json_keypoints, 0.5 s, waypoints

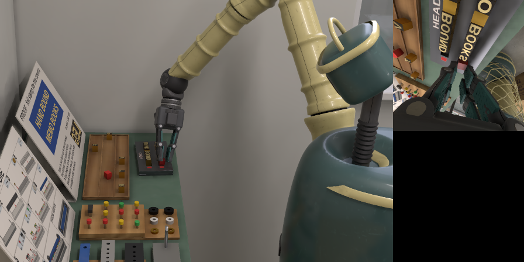R 580 -407 54, -1 49 -87, -93 -32 -17, 16. Base. Camera 215 1326 997, 14 -89 -43, -98 -18 5
{"arm": {"points": [580.6, -465.9, 158.0, 596.3, -400.7, 56.8, 562.8, -412.3, 50.6]}, "base": [0.0, 0.0, 0.000]}

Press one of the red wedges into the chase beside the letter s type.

{"arm": {"points": [604.6, -455.4, 151.6, 596.0, -399.3, 45.4, 576.9, -406.0, 45.4]}, "base": [-0.1, 0.0, -0.001]}
